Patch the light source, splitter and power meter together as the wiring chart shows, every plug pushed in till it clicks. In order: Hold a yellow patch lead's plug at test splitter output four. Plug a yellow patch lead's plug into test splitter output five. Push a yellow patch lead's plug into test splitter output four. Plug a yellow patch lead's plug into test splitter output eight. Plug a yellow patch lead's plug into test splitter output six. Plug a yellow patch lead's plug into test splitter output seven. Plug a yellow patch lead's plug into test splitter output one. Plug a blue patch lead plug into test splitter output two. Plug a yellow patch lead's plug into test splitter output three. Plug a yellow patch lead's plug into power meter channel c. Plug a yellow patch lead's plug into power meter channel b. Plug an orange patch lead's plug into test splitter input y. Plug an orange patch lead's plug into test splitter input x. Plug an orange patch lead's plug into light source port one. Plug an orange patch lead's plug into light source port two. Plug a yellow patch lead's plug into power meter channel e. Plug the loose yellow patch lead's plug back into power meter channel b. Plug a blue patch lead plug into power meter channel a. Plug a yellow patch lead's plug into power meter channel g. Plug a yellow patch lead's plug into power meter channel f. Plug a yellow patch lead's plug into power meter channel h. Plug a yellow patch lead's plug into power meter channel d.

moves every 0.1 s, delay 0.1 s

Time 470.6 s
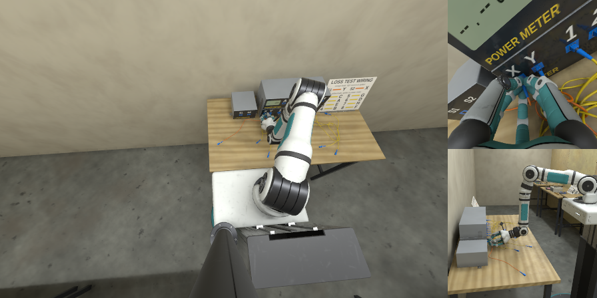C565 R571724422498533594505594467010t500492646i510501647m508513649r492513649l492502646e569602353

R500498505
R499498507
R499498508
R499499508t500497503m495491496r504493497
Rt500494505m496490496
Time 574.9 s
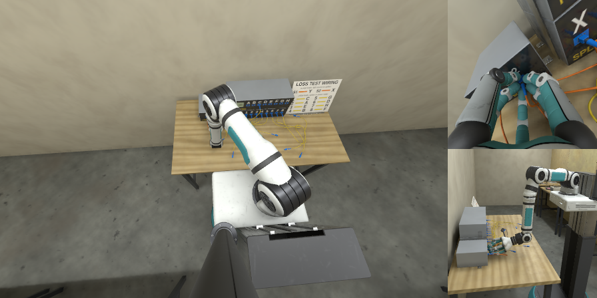C565 R480724416495533594497594467021t500480647i515496648m509513648r490515648l488497645e491603345

Rt500498503i504498500m505506501r496505500l494498500
Rm506507502r496505500l494498500
Rt500497503m506508502r496505500l496499499
Rt500496502m506508502r496505499
Rt500494501m505507501r496505499
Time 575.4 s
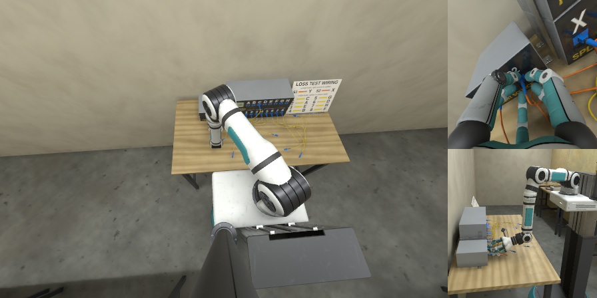C565 R480724416495532594497595467033t500481649i520494647m516522649r484522648l480495645e491603345

Rt500493500r496505499
Rt500493499r496506499
Rt500493499r496505499
R501496496t500494501
R503489486t500496503
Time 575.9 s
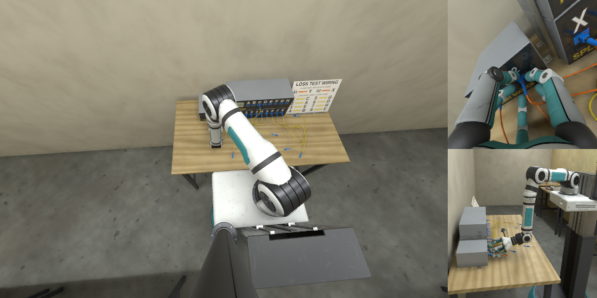C565 R480724416495533594497594467047t500478646i520494647m521528650r479530646l479495644e491603345

R504484477t500502503m501501500l500499501
R503481474t500506500m501502498l500499502
R503484478t500507498i501499500m502504498
R502491488i501499499
Rm501502498
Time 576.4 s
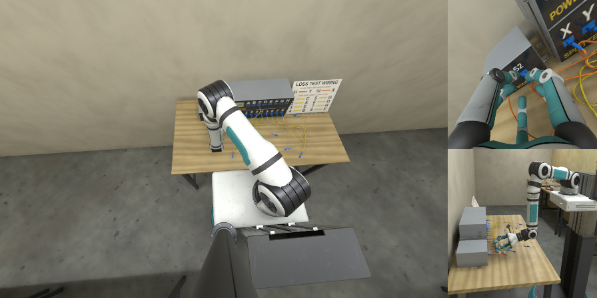C565 R481717406495533594497594467049t500479648i520494647m522530648r477532646l478494646e488595341

Rt500501499
hold
R500496497499501498500t500483498i549484505m502502496r499502497l452484506
R497488493498503495500t500481493i592470483m500499493r501499493l409470483
R493479490497506493500t500489489m497496490r503496490
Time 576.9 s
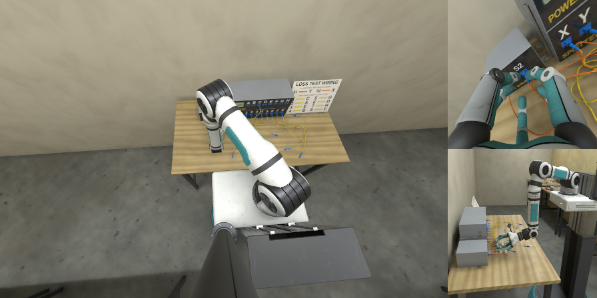C565 R481716405496533594498594467051t500477646i531490650m523531646r477532645l469490650e488594340

R490474487494510491500t500500489m495494490r505493490
R488473483490513490500t500506493m494493493r505492493
R486477479487514492500t500507497m494492497r506492497
R483483477485514496500m494492499
R482488475483514500500t500504499m497495499r503496499
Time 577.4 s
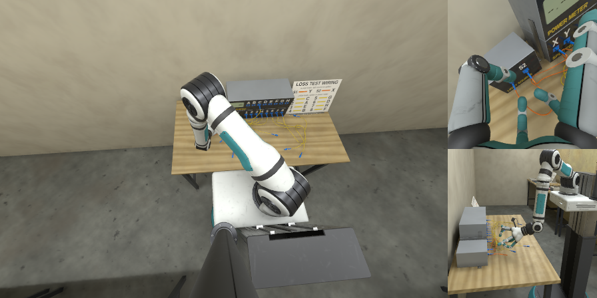C565 R476705397518545587505588453041t500471633i612464630m516523633r483523633l388464630e481577327

R481492474481513504500t500503499m497496499r503495499
R481495474480512507500t500504500
R482497473479512510500t500504500m499498500r502498500
R482498473479511513500t500502500m500499500
R482500474479510516500t500504497i499500501m498497498r502498498l501500502
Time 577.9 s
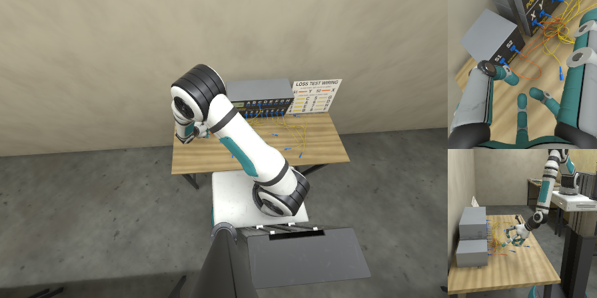C565 R466702382531573561485567427026t500477633i612464630m512517632r488516632l388464629e482564317

R483505476480510517500t500502500i500500499m500499500r500499500l499500500
R485508478483509516500t500501499i499500500m499499499r501499499l501500501
R487511481488505511500t500499501i501500499m501501501r499501501l500500499
R491510486493501505500t500500501i502499498
R496506492497500502500i502499498l496499497
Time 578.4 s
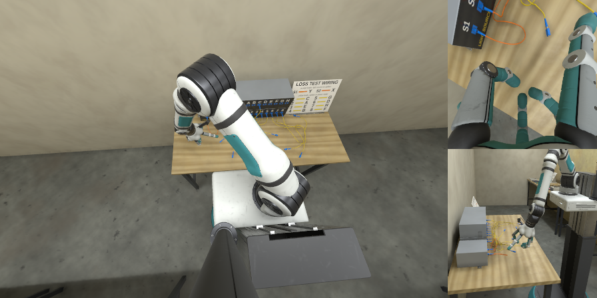C565 R456706369515594531459534415023t500480631i609465633m511515632r489515632l389464631e486559316

Ri504499496l496499496
Rl497499497
hold
hold
hold
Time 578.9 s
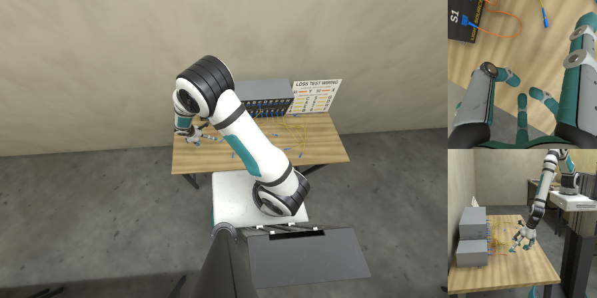C565 R455708367514595528459531414024t500480632i610465632m512516632r488516632l387463629e485560317

B500496500
B499487500
B498477500
B497466500
R503498499 B496457501
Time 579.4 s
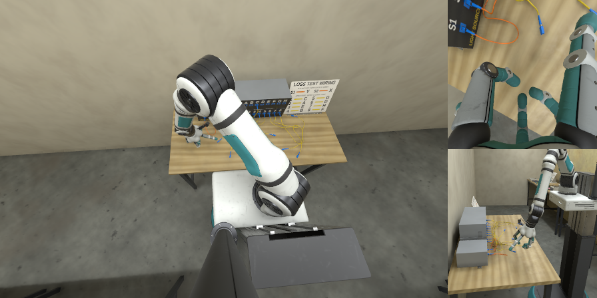C565 R456708367514595528459531415024t500480632i610465632m512516632r488516632l387463629e485559317

B495449501
B495443501
B494438500
B494435500
B494433501
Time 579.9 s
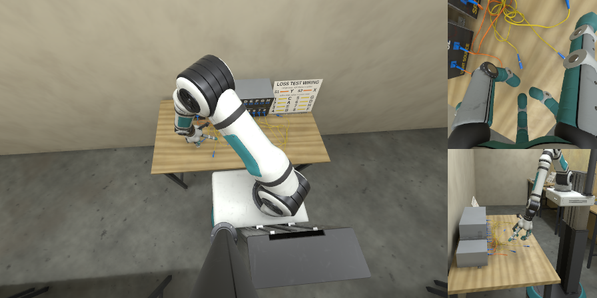C565 R455708367514595528459531414024t500480632i610465632m512516632r488516632l387463629e482559317

B494433501
B494435501
B494439501
B495444500
B496451500
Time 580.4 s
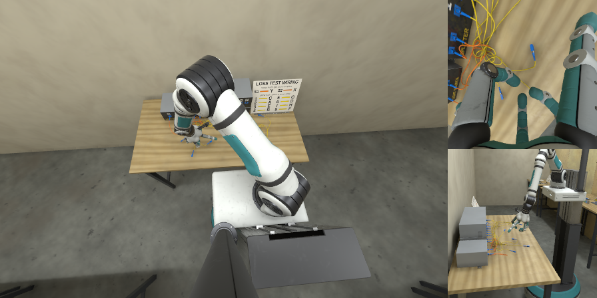C565 R454708367514595528459531414024t500480632i610465632m512516632r488516632l387463629e482560317

B496459501
B497469501
B498479500
B499489500
hold
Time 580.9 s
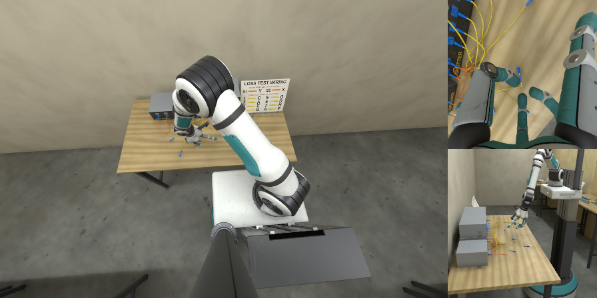C565 R454708367513595528459531414024t500480632i610465632m512516632r488516632l387463629e483560317

hold
hold
hold
hold
hold
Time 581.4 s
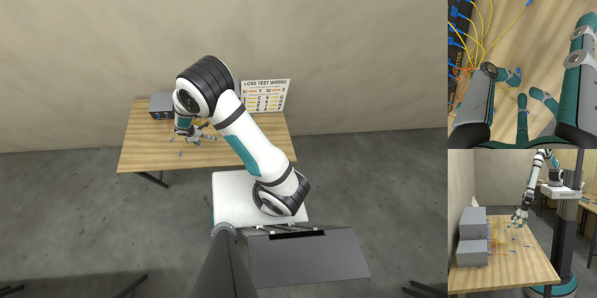C565 R455708367514595528459531414024t500480632i610465632m512516632r488516632l387463629e485560317

hold
R500502500500502500500
R493516504500510500500
R486531508500519500500
R483539510500523500500
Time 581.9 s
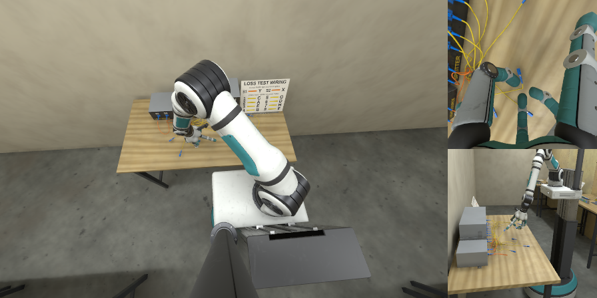C565 R452713369517595526450531419024t500480632i610465632m512516632r488516632l387463629e483563318

R485537509500521501500
R492522504500513501500
hold
R501498499
hold
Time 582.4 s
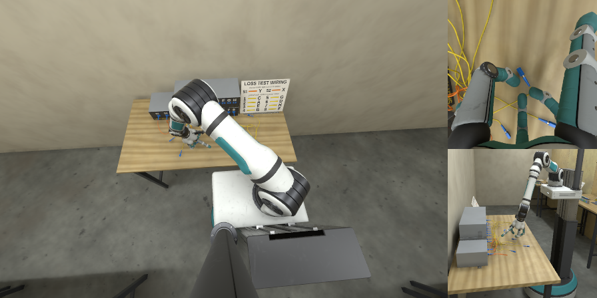C565 R448725372522595521431531434024t500480632i610465632m512516632r488516632l387463629e476579323

R501501500
R501508500
R501515499
R501519499
R501519499
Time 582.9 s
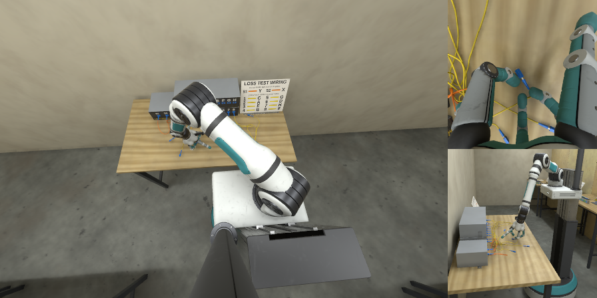C565 R447730372522595521431531434024t500480632i610465632m512516632r488516632l387463629e475582324

R502515499
R501510499
hold
R501501499
Rm499501500
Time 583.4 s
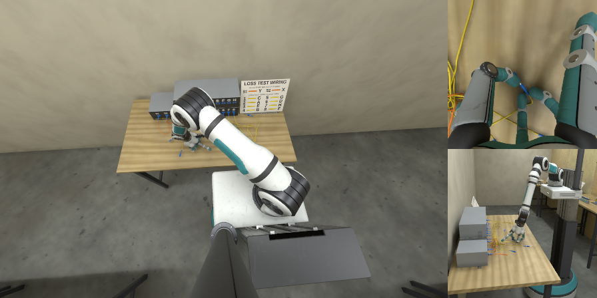C565 R447736372522595521431530434024t500480632i610465632m512516632r488516632l387463629e474588325

Rr500501501
Rt500501500i503499497m498500500r501500501
Rt500505500m497497500r503497501
hold
Rt500505500m500501500r503496500
Rt500501499m499499499r501499499l501500501
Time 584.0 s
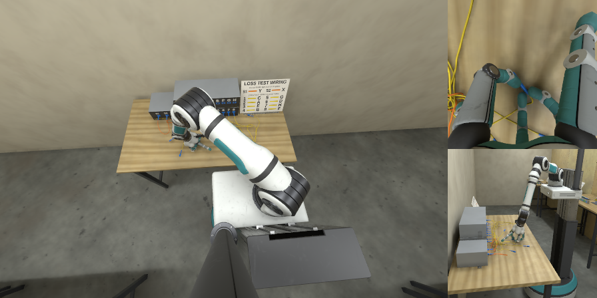C565 R447736372522595521431530434018t500484632i610465632m511514632r490514633l387463629e474588326

Rt500503498i500500499m497497498r502497498l505501504
Rt500503498i496501503m496496498r503497497l506502505
Ri494502505l506502505
Rt500501500m498499500r502498499l506502505
Rl506502505
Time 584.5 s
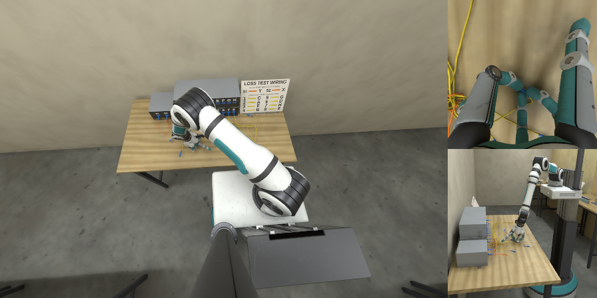C565 R447736372522595521431530434011t500488630i604467637m509511631r491511631l392465633e474588325

Rm498499499l506502504
R502499499l506502504
R502496499r503498499
R502490499l504501503
R501473499t500501500l503501502
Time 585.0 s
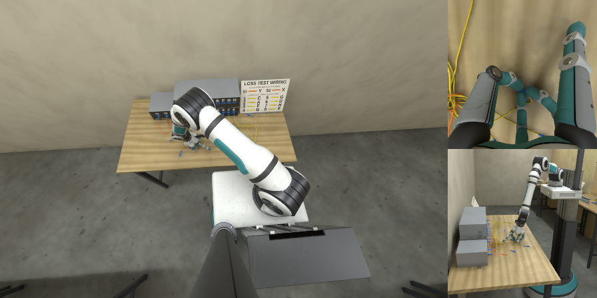C565 R448736372522595521431530434010t500489631i602467639m508510631r491510632l401468640e474588325

R501461499t500498502i512496490m500501502r501502502l488496491
R501471499l488496491
Rm499501502l488496491
R501499500i504499496l493498494
Ri502499498
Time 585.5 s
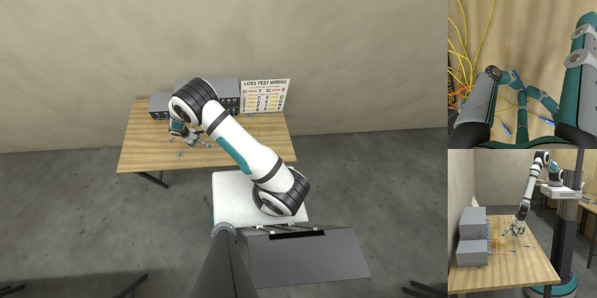C565 R447724372522595521431531434012t500487632i611464631m509511633r492511633l391465633e476578323

Ri502499498
Rr501500499
Ri504499496
Ri491503508l512504510
Ri489504510
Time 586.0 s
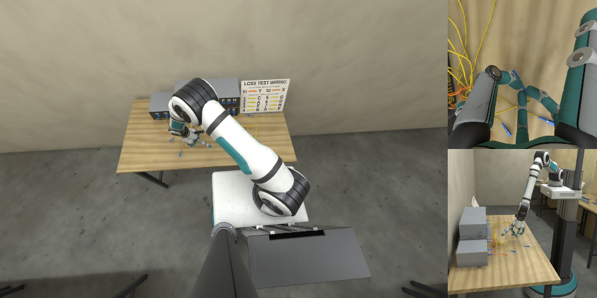C565 R448724372522595521431531434012t500487632i613463629m508511634r492512633l387463629e477578323

Ri488504510l513504510
Ri487504509l513504509
Ri487504509l514504508
Ri486504508l514505507
Ri486505507l514505507
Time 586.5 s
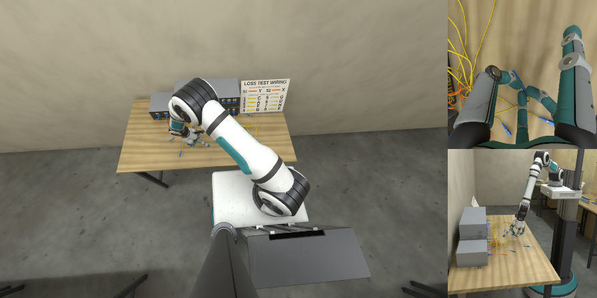C565 R448724372522595521431531434012t500487632i596469643m508511634r492512633l406469644e477578323

Ri486505506l515505506
Ri485505505l515505505
Ri485505505l515505504
hold
hold
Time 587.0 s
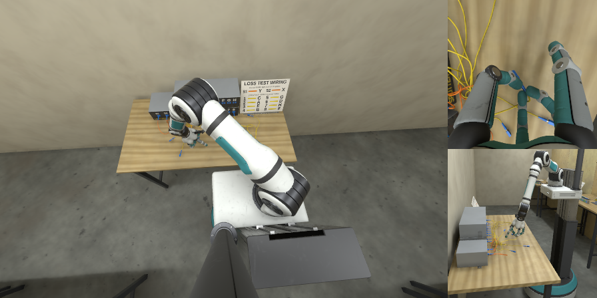C565 R448724372522595521431531434012t500487632i574476652m508511634r492512633l429477653e477578323

Ri506498497l494498497
Ri486504502l515505502
Ri485505502l515505502
Ri485505502l515505501
Ri485505501l515505500
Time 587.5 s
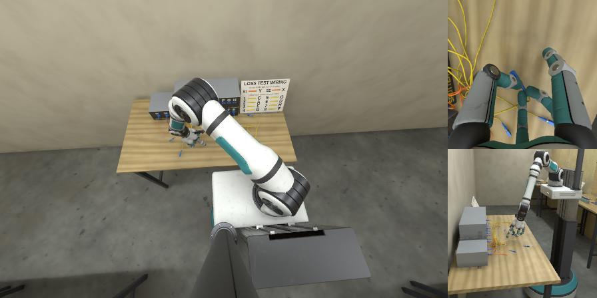C565 R448724372522595521431531434012t500487633i561480655m508511634r492512633l441481655e477578323

Ri485505500l515505499
Ri485505499l515505499
Ri485505498l515505498
hold
hold
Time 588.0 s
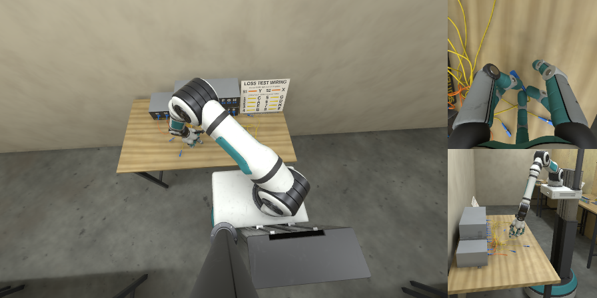C565 R448724372522595521431531434012t500487633i539487655m508511634r492512633l463488654e477578323

Ri493502498l511503497
Ri485505496l514504495
Ri486504496l512504496
Ri489503496l509503496
Ri494502497
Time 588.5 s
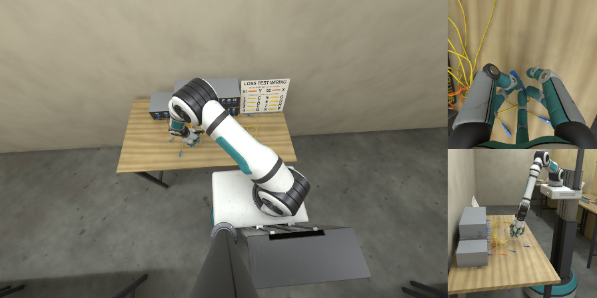C565 R448724372522595521431531434012t500487633i523493651m508511634r492512633l480493649e477578323

Ri496502497
hold
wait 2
Rt500497507i494502500l506502499
hold
Rt500496507i494502499l506502499
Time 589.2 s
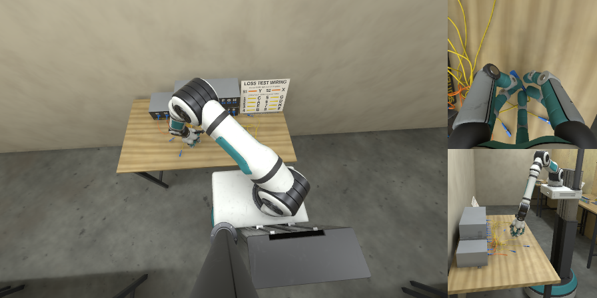C565 R448724372522595521431531434013t500486635i515496647m508511634r492512633l486495647e477578323

Rt500494507i495501499l504502500
Rt500492507l505502500
Rt500491507i494501499l506502499
hold
hold
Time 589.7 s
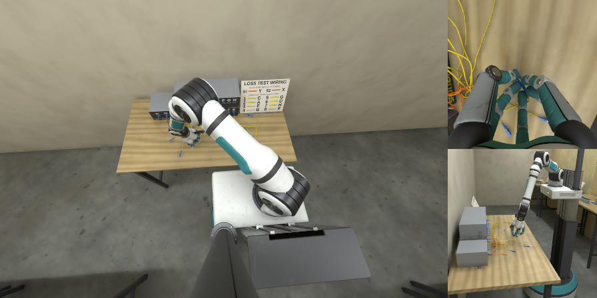C565 R448724372522595521431531434020t500476647i510497648m509511634r492512633l491498648e477578323

Rt500502498i498500498l502499498
Rt500503498l502498498
Ri499499498l502497498
Ri496500497l504498497
Ri492502495m504505499r496505499l508501495
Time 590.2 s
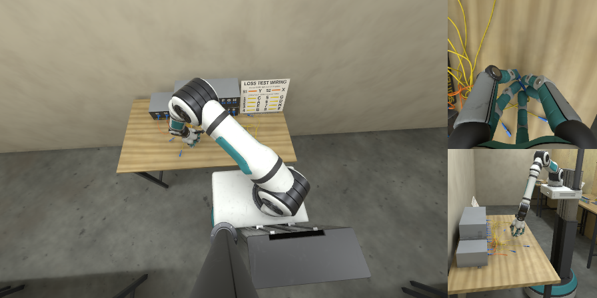C565 R448724372522595521431531434020t500475647i510497647m509511634r492512633l490497647e477578323

Rt500502499i487503492m504506501r496506501l513503492
Rt500502498i487503492m507510506r493510506
Rt500501499r495507505
Rt500499500r497504504
Rt500499501m502503503r499502503l512501493
